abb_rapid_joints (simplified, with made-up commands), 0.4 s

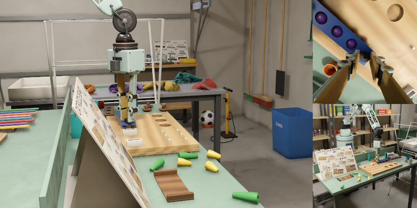R joints 5 55 83 0 42 141, 930 -83 82, 0 0 -100, 55 -83 0, 29. Torso joints 228. Base. Camera 782 -1412 396, 18 96 -20, 98 -19 -2
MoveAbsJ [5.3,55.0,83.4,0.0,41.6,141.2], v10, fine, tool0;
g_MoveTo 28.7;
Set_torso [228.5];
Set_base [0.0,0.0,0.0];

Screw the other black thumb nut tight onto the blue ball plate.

MoveAbsJ [5.3,55.0,83.4,0.0,41.6,141.7], v10, fine, tool0;
g_MoveTo 39.0;
